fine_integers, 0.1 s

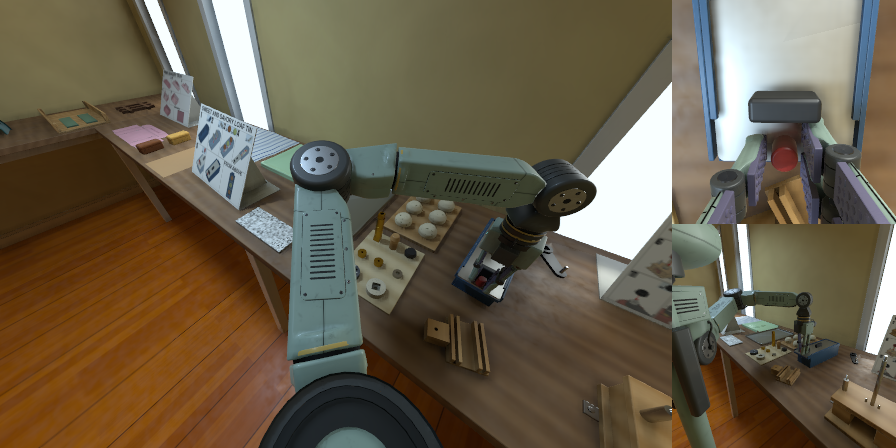R 576 -280 94, 0 0 -100, -57 -82 0, 23. Base. Camera 238 12 533, 73 10 -68, 14 -99 0
57601,-28008,9395,-29967,9358,9,2312,0,0,0

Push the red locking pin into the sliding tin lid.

57608,-28010,9426,-29971,9359,7,2880,7,4,1
